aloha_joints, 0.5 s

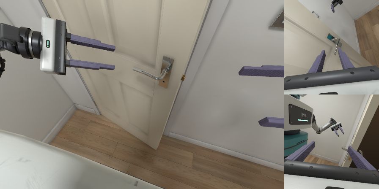R joints 26 47 -5 100 -43 89 -67, 387 -170 1110, -15 99 -7, 98 16 10, 128. L joints 1 55 26 131 -77 69 -64, 421 217 1102, 53 -76 -38, -75 -22 -62, 49. Torso joints 351. Camera 143 23 1315, 60 19 -77, 31 -95 0
[0.026, 0.955, 0.452, 2.281, -1.347, 1.200, -1.122, 0.38, 0.456, 0.827, -0.091, 1.752, -0.743, 1.546, -1.163, 1.00, 0.351]

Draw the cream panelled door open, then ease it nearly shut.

[0.505, 1.118, -0.126, 2.261, -1.500, 1.189, -1.116, 0.38, 0.456, 0.827, -0.091, 1.751, -0.743, 1.546, -1.163, 1.00, 0.351]
